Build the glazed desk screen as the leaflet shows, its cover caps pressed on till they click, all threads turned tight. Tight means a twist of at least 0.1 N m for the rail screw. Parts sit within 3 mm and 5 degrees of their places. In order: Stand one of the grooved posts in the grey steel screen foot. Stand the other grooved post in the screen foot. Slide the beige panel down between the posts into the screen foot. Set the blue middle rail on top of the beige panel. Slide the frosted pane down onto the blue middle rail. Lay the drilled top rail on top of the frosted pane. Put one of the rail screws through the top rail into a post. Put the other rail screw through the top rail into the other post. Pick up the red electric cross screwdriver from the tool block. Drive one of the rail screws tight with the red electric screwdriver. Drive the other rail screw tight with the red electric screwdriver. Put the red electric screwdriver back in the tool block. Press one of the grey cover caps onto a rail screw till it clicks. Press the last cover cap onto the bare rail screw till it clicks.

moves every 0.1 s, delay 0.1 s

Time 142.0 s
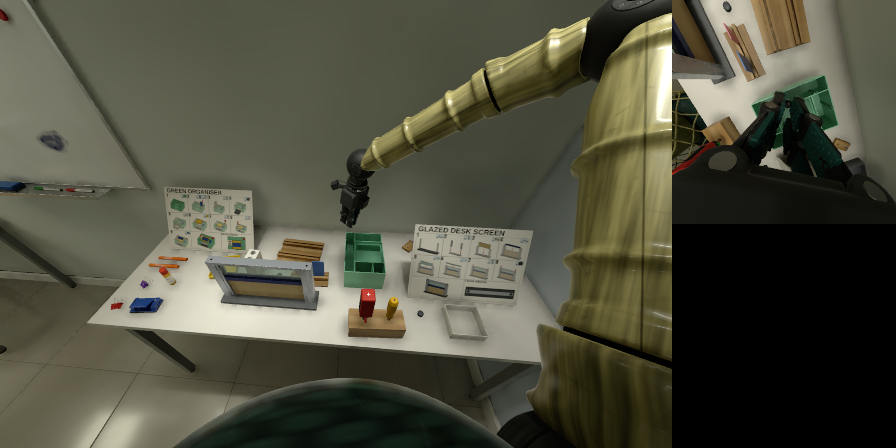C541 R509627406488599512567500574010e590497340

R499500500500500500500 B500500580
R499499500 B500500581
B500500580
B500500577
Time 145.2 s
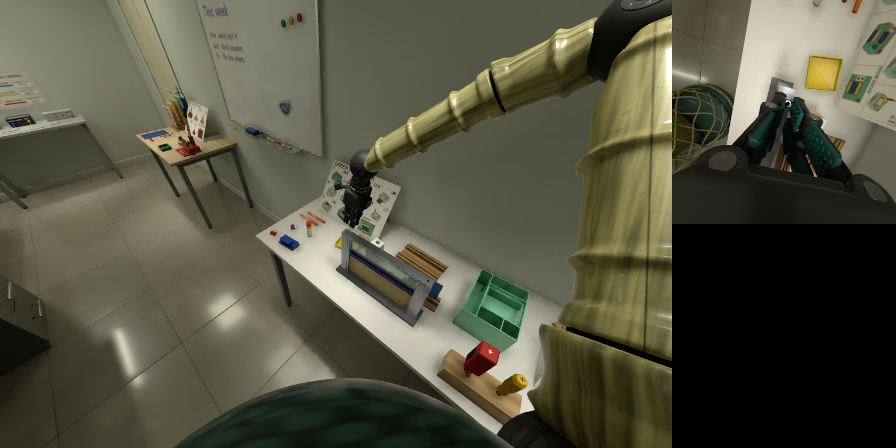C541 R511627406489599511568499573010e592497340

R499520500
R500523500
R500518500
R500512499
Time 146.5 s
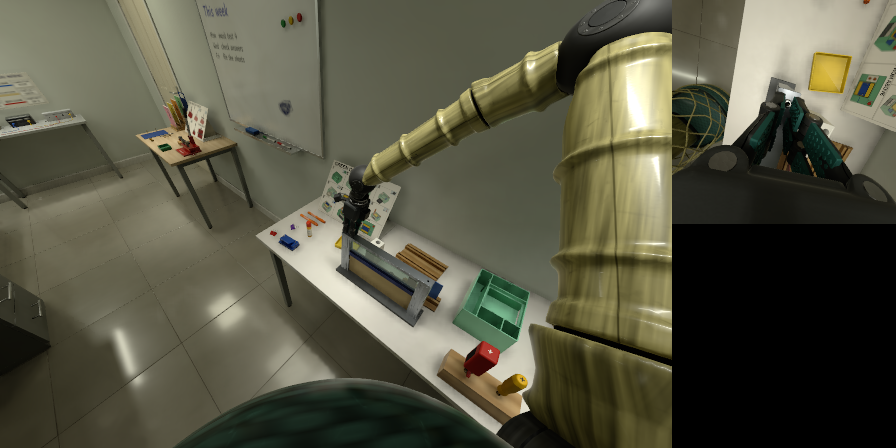C541 R511640406489599511568499573010e588502345

Re497500501
hold
hold
hold
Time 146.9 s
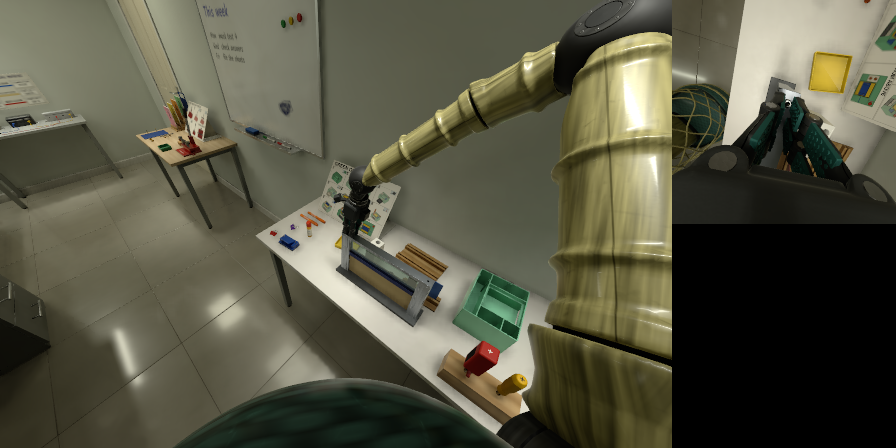C541 R511640406489599511568499573010e588502345

R499503500
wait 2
R499502499
hold
R500502499
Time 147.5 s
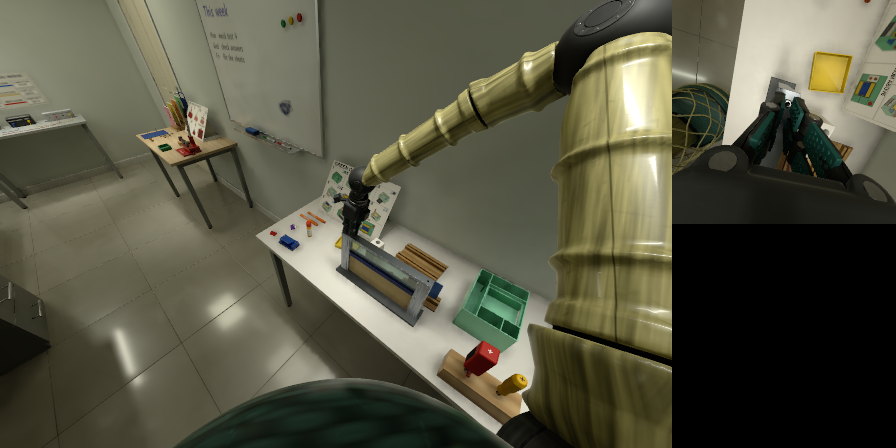C541 R511640406489599511568499573010e587502345

R501502499
R501502500
hold
R500502501
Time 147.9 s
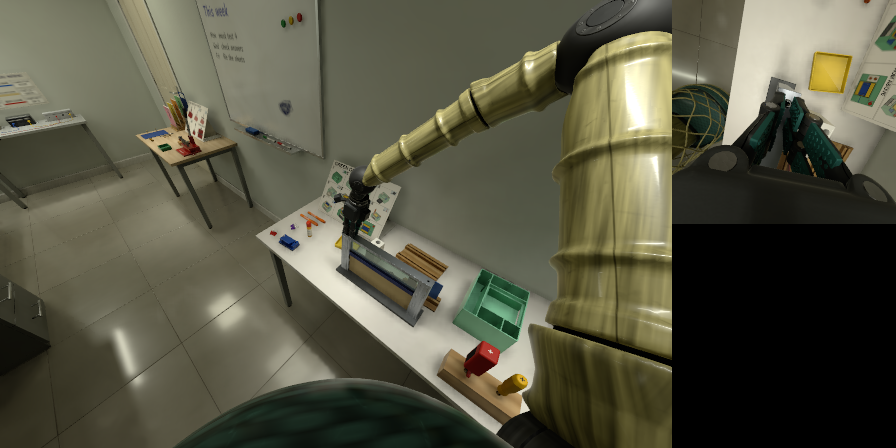C541 R512640406489599511568499573010e588502345

hold
R500503500
R500504499
hold
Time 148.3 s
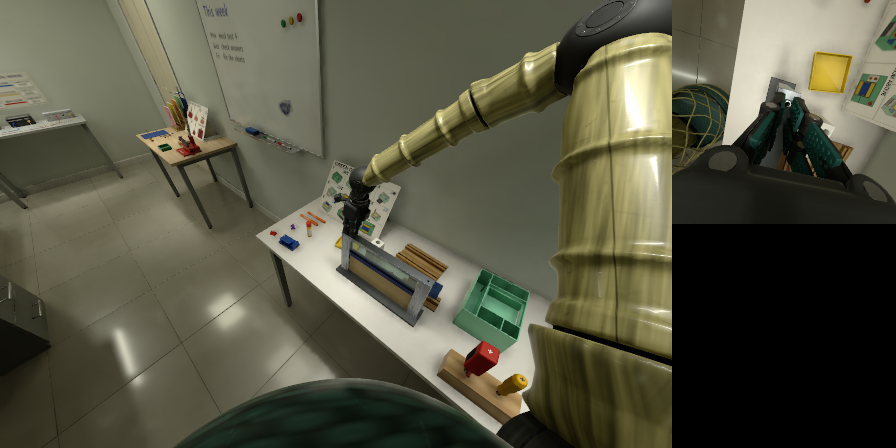C541 R512640406489599511568500573010e588503345

R500504500
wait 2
R499503500
R498503501
R498502500
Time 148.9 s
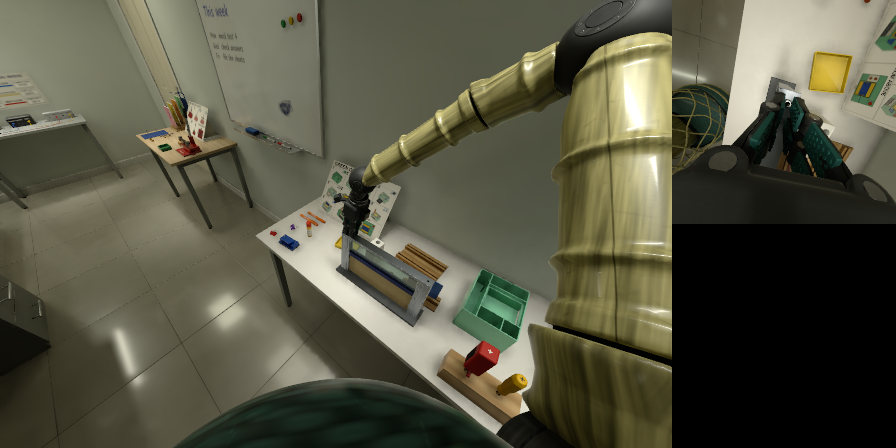C541 R511640406489599511568499573010e588503345

R499502499
R500502498
R501502498
hold
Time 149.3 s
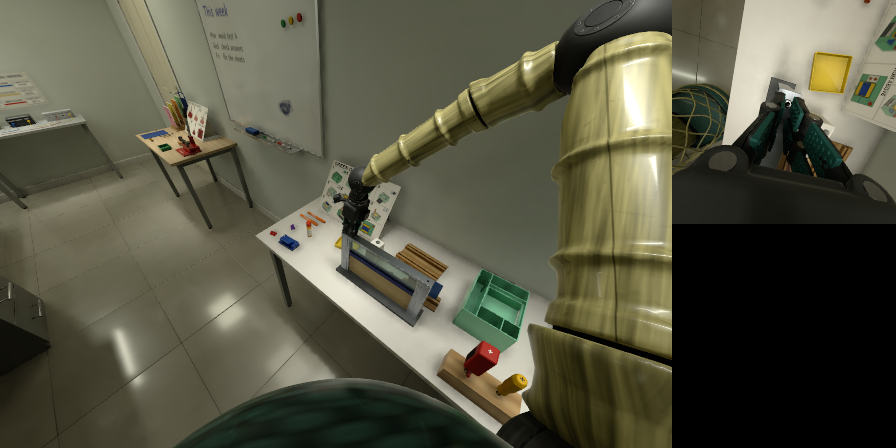C541 R511640406489599512568499573010e587502345

R502502500
R501502501
R500503502
hold
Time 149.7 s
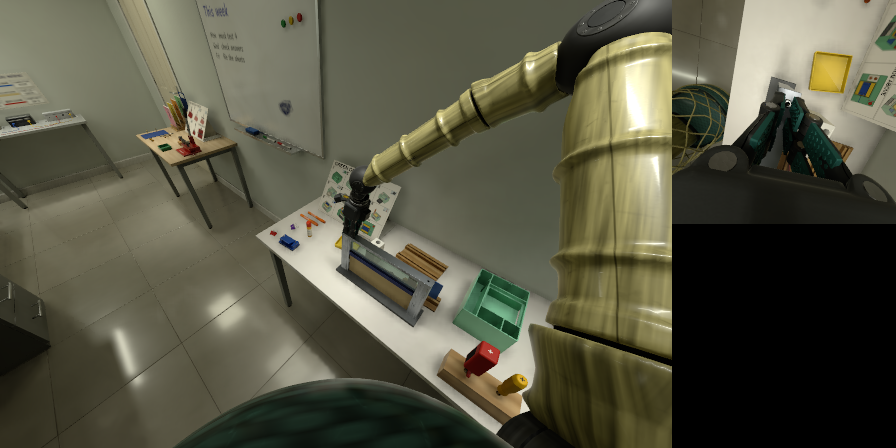C541 R512640406489599511568500573010e588503345

hold
R499503500
R499504499
hold
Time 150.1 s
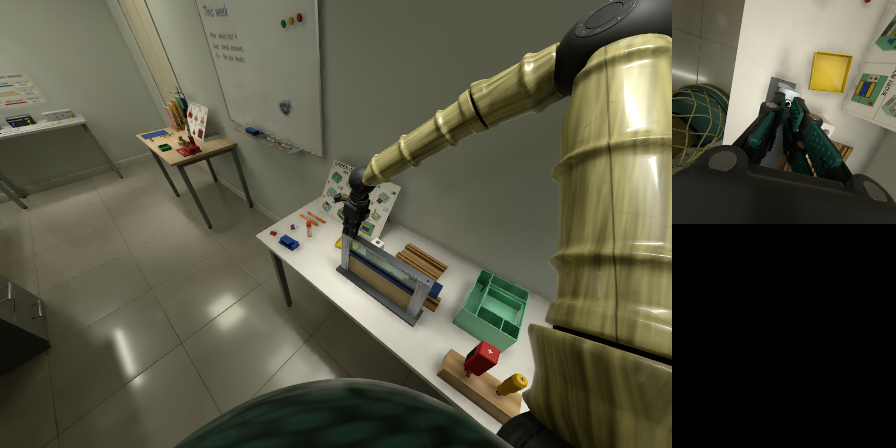C541 R511640406489599511568500573010e588503345

hold
R500501500499500500500
R499499500499500499500
R499499501498500498500
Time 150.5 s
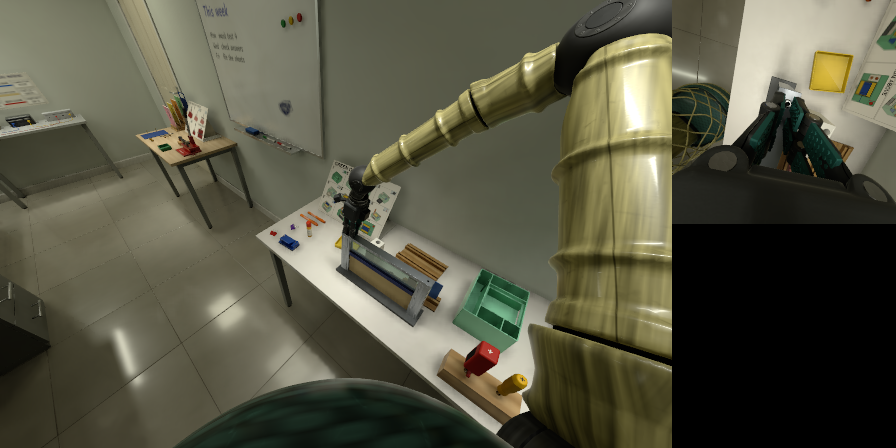C541 R511640406489599510568500573010e588503345

R498499500497500496500
R498500500496500496500
R498500501497500496500
R500501501
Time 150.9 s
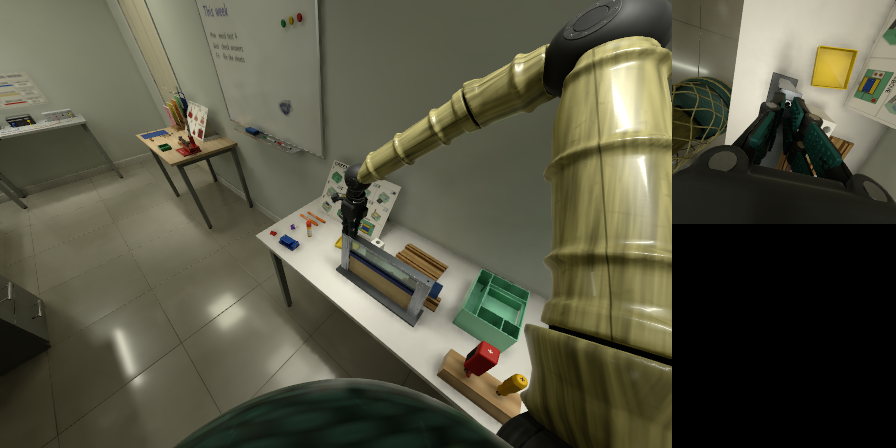C541 R511640406493600507568500573010e586504347

R499502500
R499502500
hold
hold
R499501500500500500511
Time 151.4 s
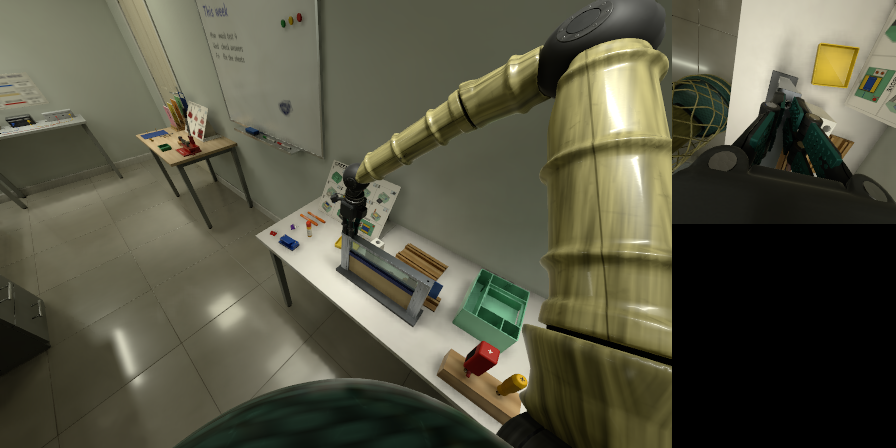C541 R511640406495600505568499573010e584504347

hold
R499501500
hold
R499496500
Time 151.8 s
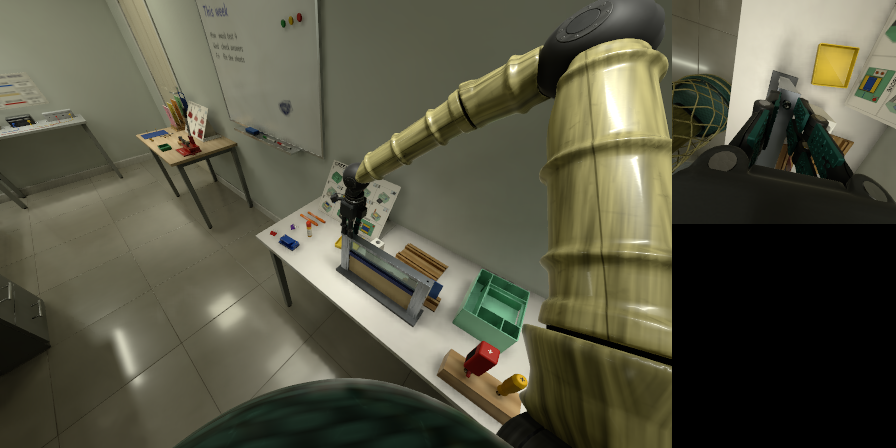C541 R511640406496600505568499573021e584504347

R499488500
R503479505e507492492
R510473515500499500500e512495493
R517474527499497499500e516503496
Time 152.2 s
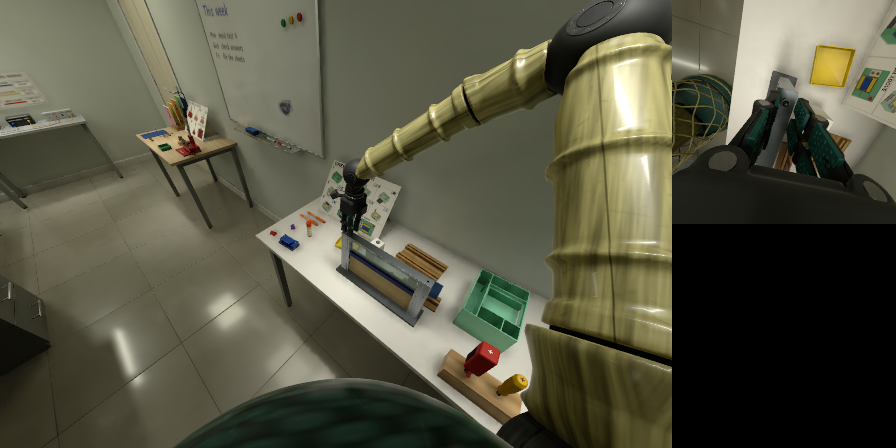C541 R511635407495600505568499573021e586502345

R522479537499497499500e516510501
R523485540499497499500e512514505
R522487538499497499500e508513506
R517490530499498499500
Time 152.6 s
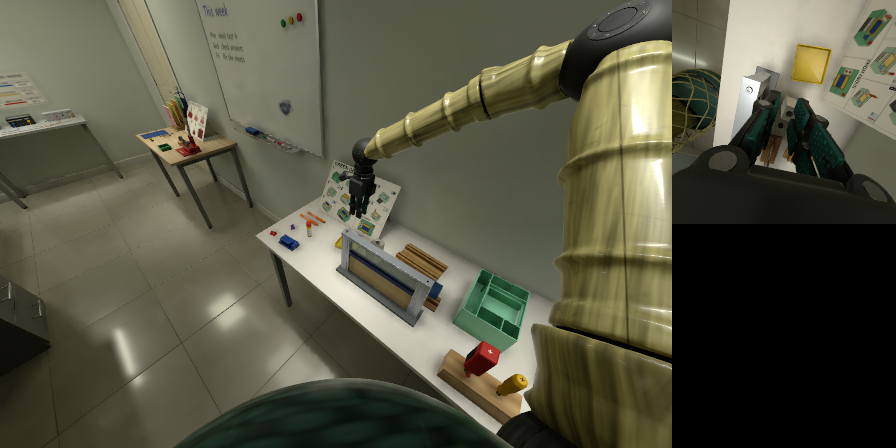C541 R520626421496600504565500576021e592505345

R513492522500499499500
R508496512500499499500
R503498505
hold
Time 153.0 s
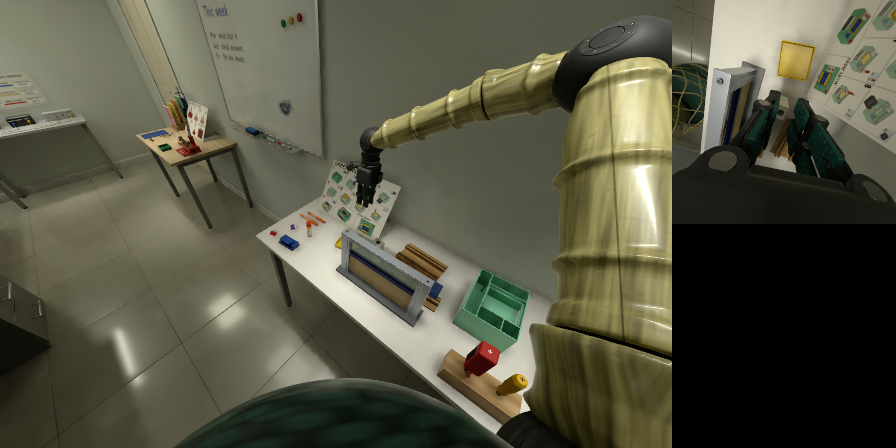C541 R526623431497600502563500578021e594509347

hold
hold
B500500498
B500500491
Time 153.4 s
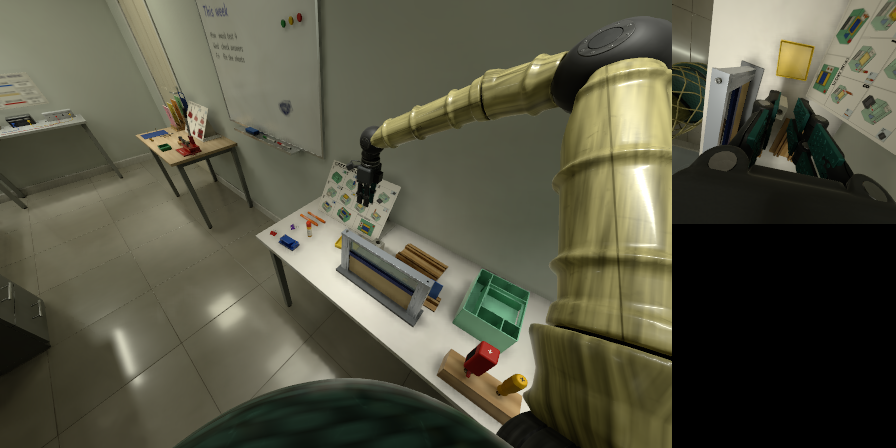C541 R526622431497600502563500578021e594509347

B500500480
R502499499 B500500470
B500500460
R502500499 B500500450
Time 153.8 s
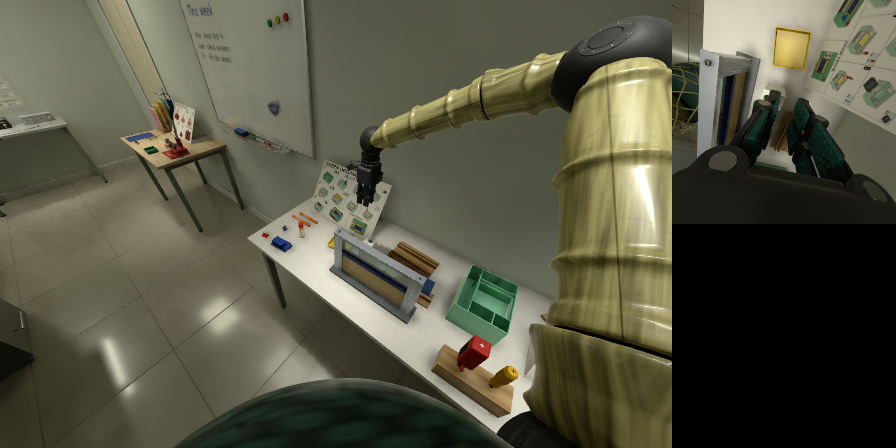C541 R526622431498600502563500578021e594509347

B500500441
B500500434
R501499499 B500500429
B500500424
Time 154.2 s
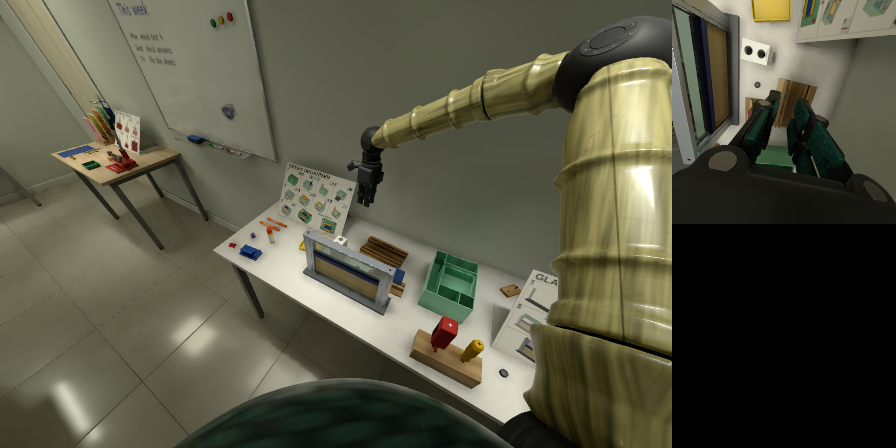C541 R527623431497600502563500578021e594509347

B500500421
B500500419
B500500420
B500500422
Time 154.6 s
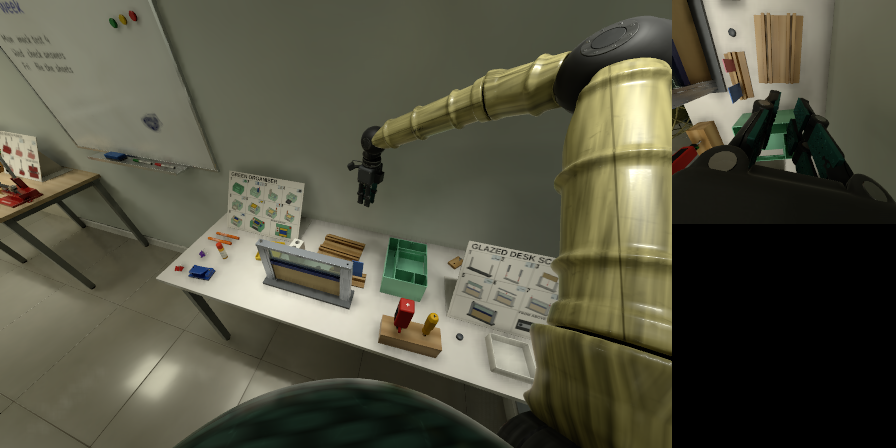C541 R527623431497600502563500578021e594509347

B500500424
B500500428
B500500434
B500500441
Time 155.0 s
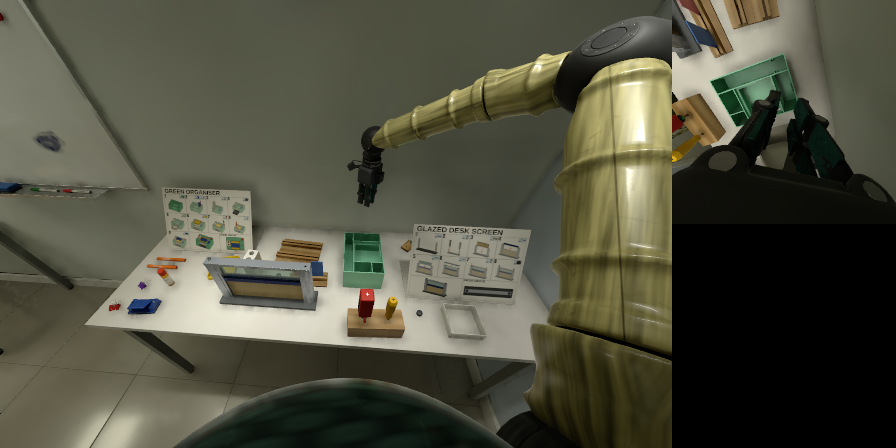C541 R527622431497600502563500578021e594509347

R498500500 B500500450
B500500459
B500500468
R498499500 B500500479
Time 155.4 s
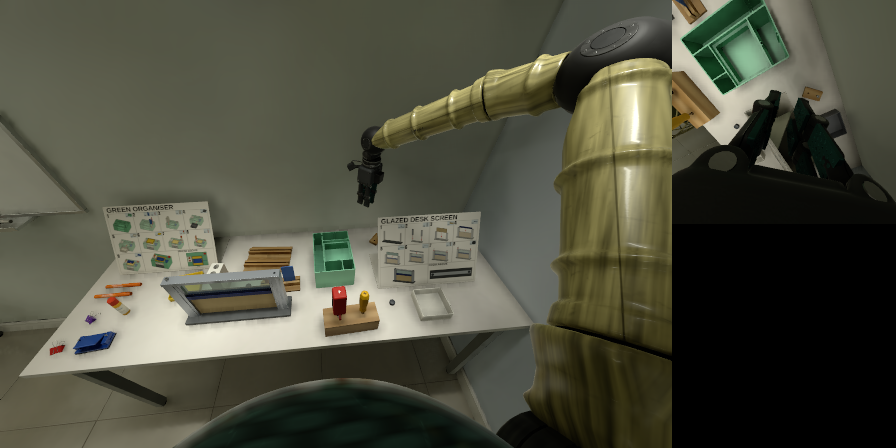C541 R527623431497600502563500578021e596509346

B500500490
R497500500
R497500500
hold
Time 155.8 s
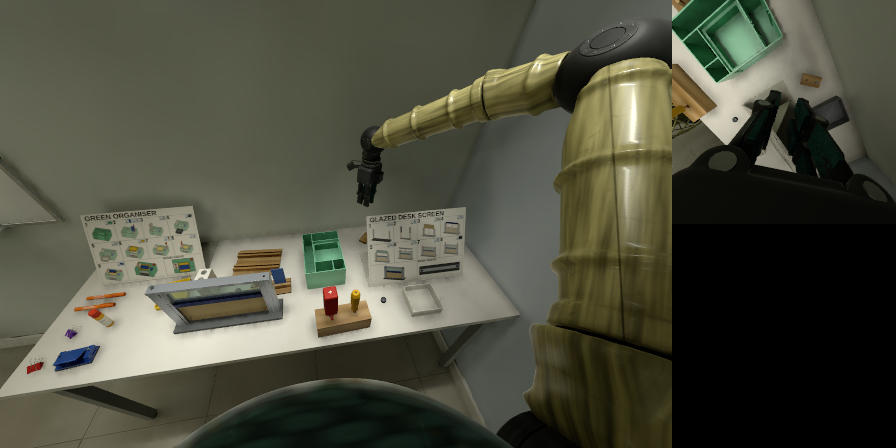C541 R526622431497600502563500578021e594509347

hold
hold
hold
R504503508
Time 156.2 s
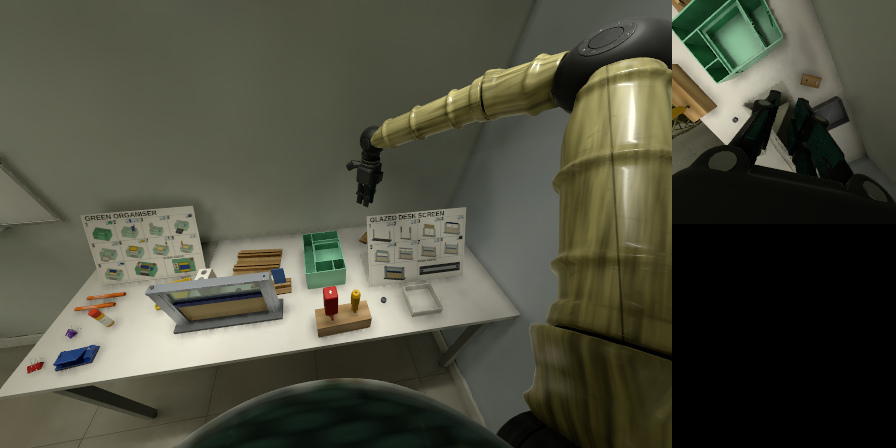C541 R526622431497600502563500578021e594509347

R510508516500499499500
R515520524499498499500
R517533529499497499500
R517541530
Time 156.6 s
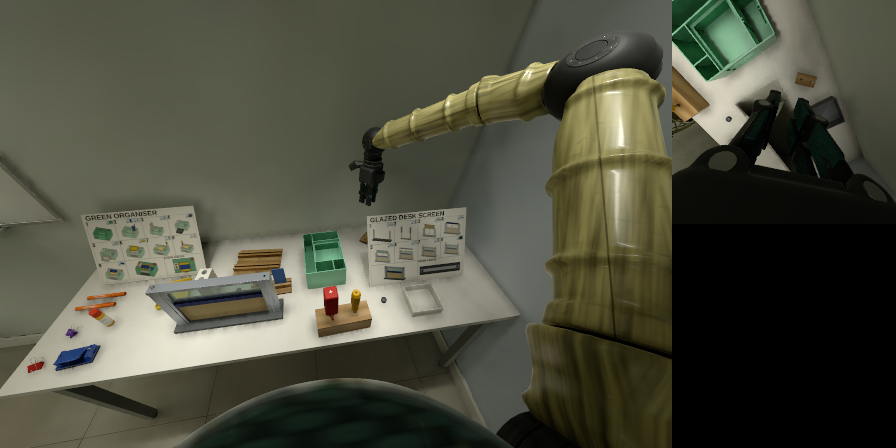C541 R530626437498600502562500579021e594514350

R516543528500498499500
R515545525501498499500
R513547522501498500500e491535516
R511550517501498500500
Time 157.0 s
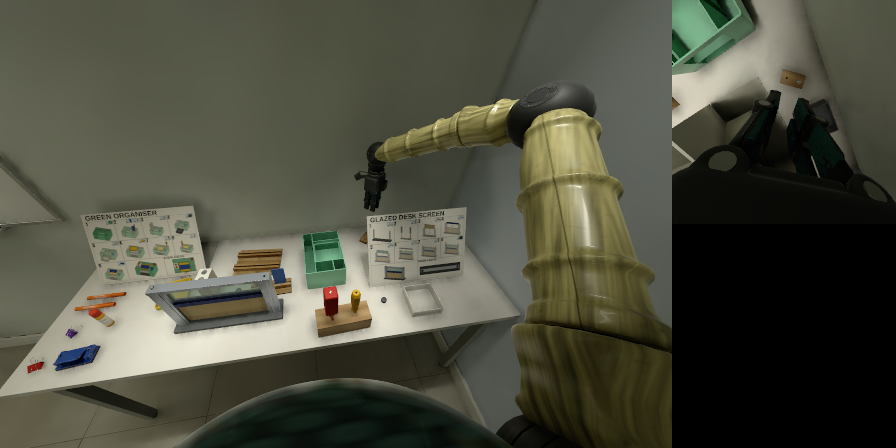C541 R537645450499600500559500581021e591530359

R508552514
R505551509501499499500
R502546506
R500536502
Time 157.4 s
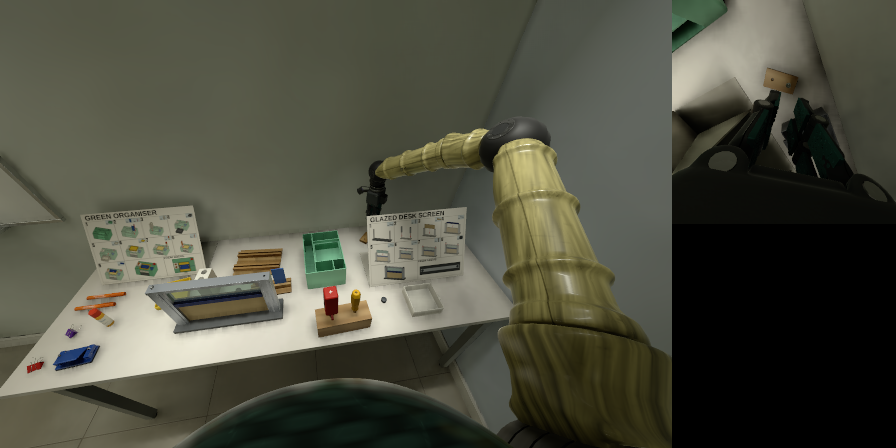C541 R541666456500600500557500582021e587546364

R500525500
R500512500
hold
hold
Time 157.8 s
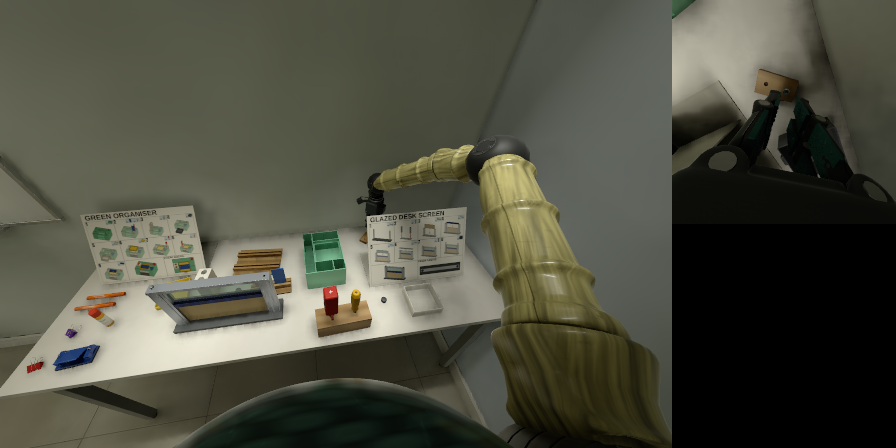C541 R542678457500600501557499582021e585554367

hold
hold
hold
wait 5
R501510499
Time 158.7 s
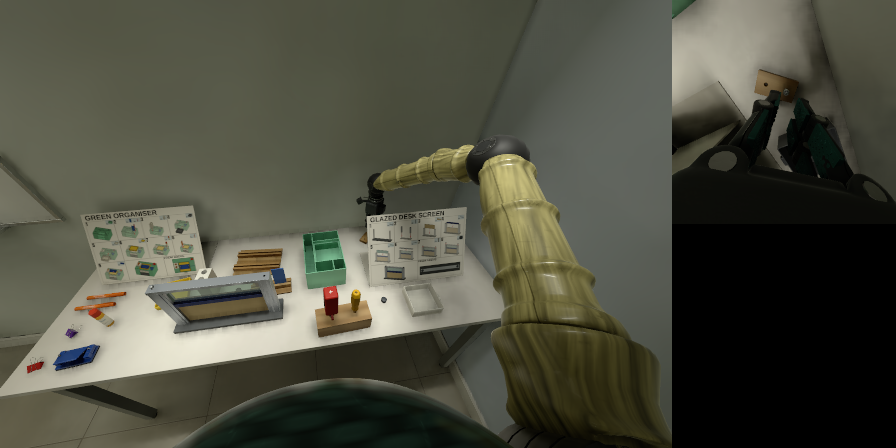C541 R542678457500600501557499582021e585554367

R501520499
R500527499e494517504
R500525501500500501500e494517504
R500520500
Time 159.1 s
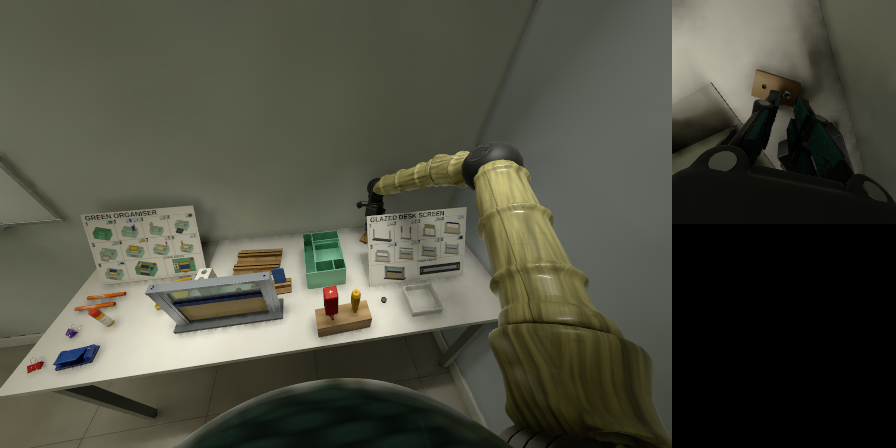C541 R542685457500600501557499582021e584559368

R499513499500500500500
R499507499
hold
hold
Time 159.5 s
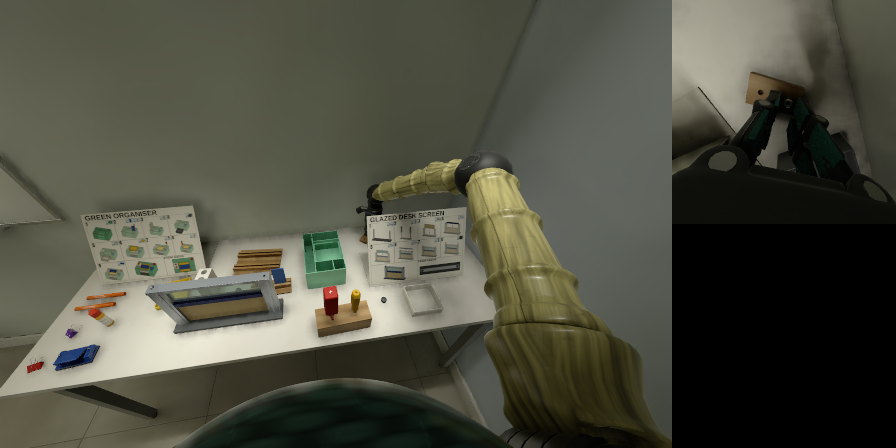C541 R542692457500600500557500582021e583564369

hold
R500499500500500500479
hold
hold
hold
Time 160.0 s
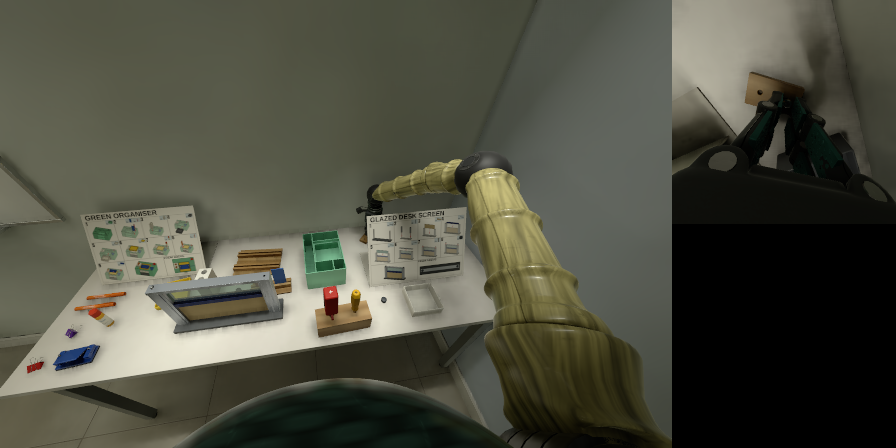C541 R542692457500600501557500582010e583564368

hold
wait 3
R500487500
R500474500
R500459500
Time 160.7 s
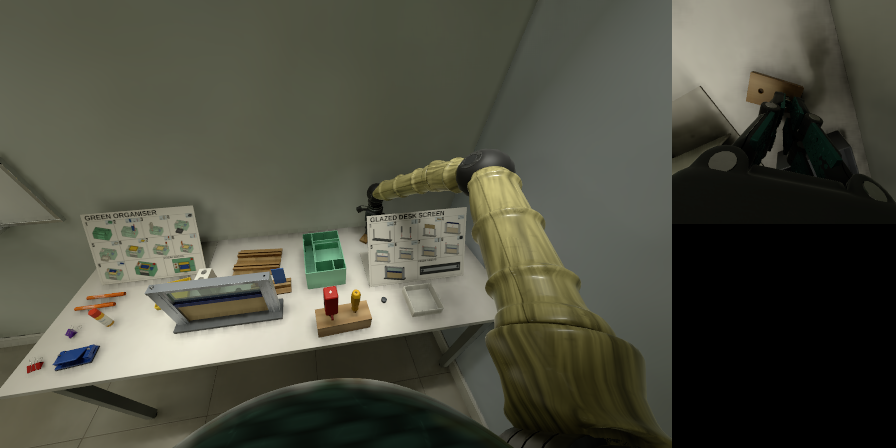C541 R542688457500600501557499582010e583562368

R499451498
R497445497500499500500e507462492
R494445495499497500500
R489446490499495500500
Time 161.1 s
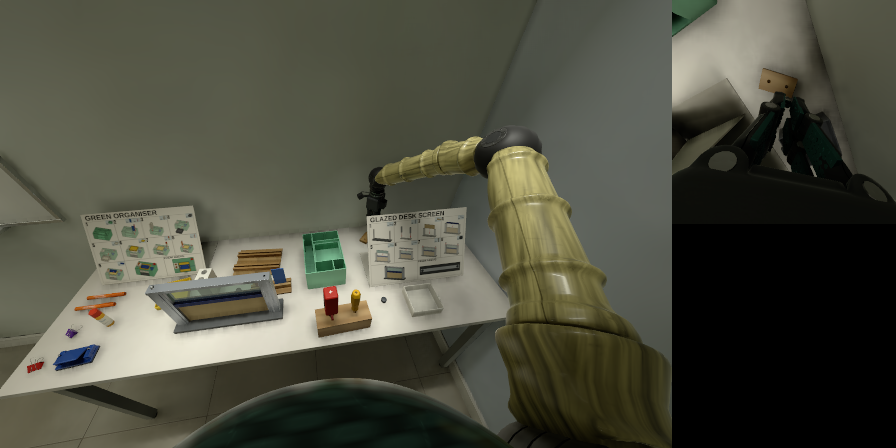C541 R541668456499600502556499583010e587549365

R484449485499492500500
R478454478500488499500
R472459473499486499500e500468489
R466467469499484500500e497471490
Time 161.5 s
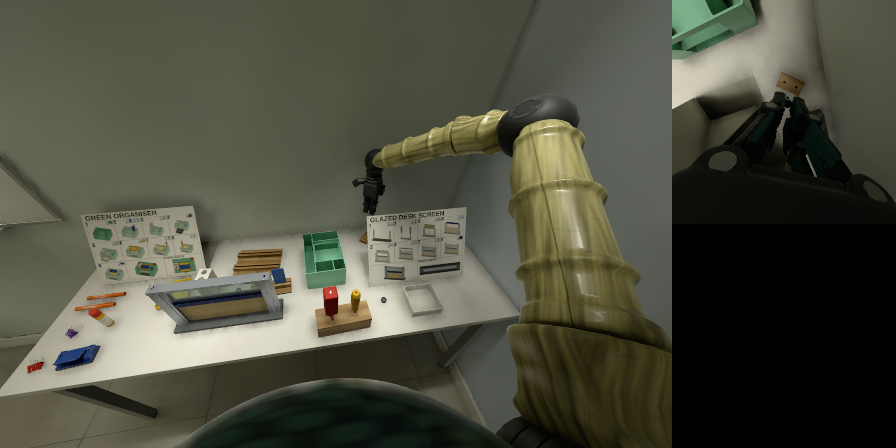C541 R534647448500600502544499590010e590533360

R463474467499482500500
R462481465499481500500
R462486464499480500500
R462489464499480500500
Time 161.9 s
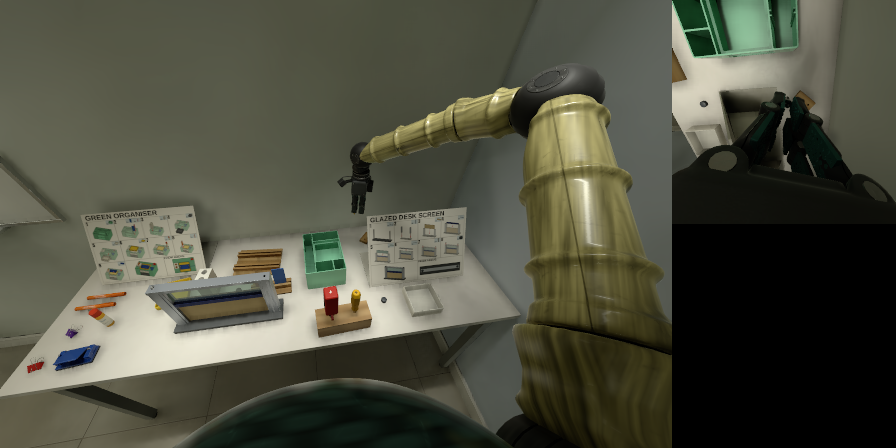C541 R519637434500600501519499598010e589522356

R462490465500481500500
R462491465500481500500e489488498
R462491464499481501500e487489498
R462491464499481501500
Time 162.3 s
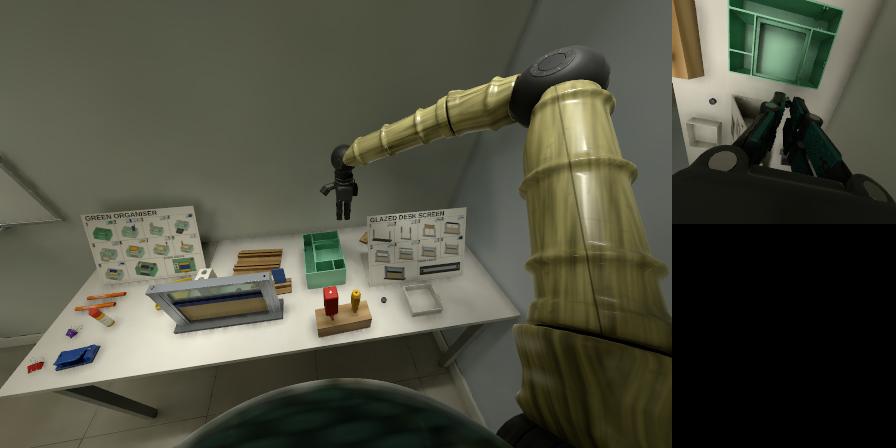C541 R502633419500600501490499599010e585517355

R463491464499481500500
R463491464499481500500
R462491465499481500500
R463491465500481500500
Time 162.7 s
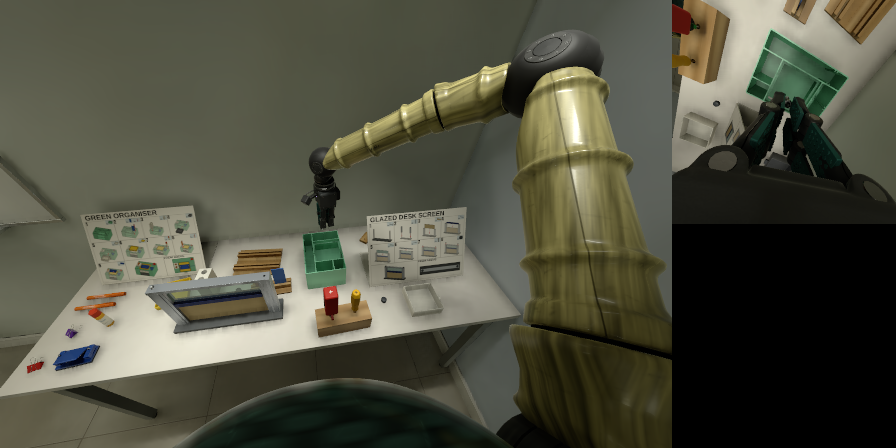C541 R486629404500600500462500593010e579512354

R463491465500481500500
R463491464500481501500e479493500
R462491464499481501500
R462491464499481500500
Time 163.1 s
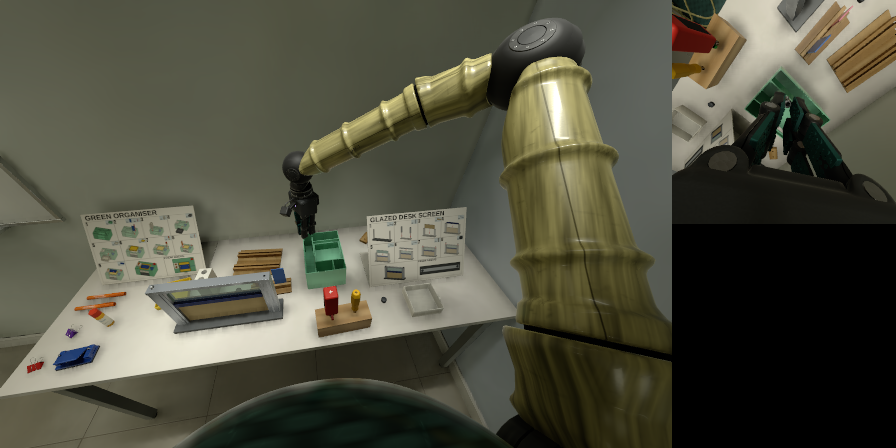C541 R470625388500600501438499578010e570509354

R462492465500481500500
R463494465500481500500
R464497465499481500500
R465501467499482500500e471502503
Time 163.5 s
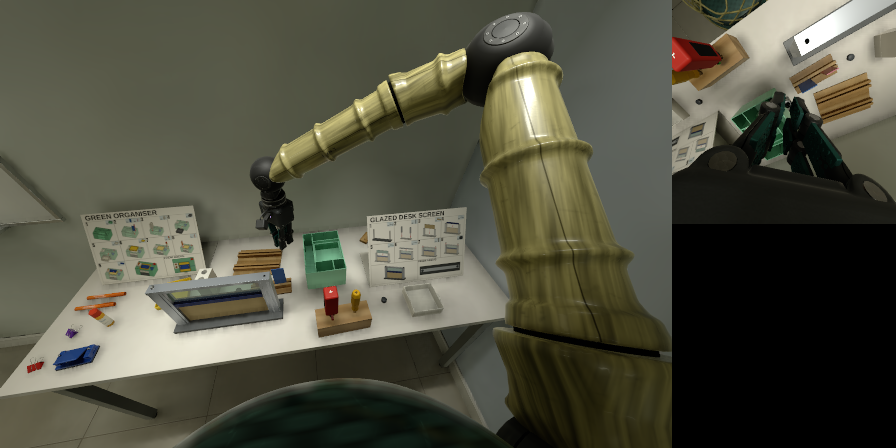C541 R454622373500600501418500557010e559508355

R468505470500484501500e472503502
R477510478500488501500e479506503
R488513488500493500500e486508504
R496509496e494505503
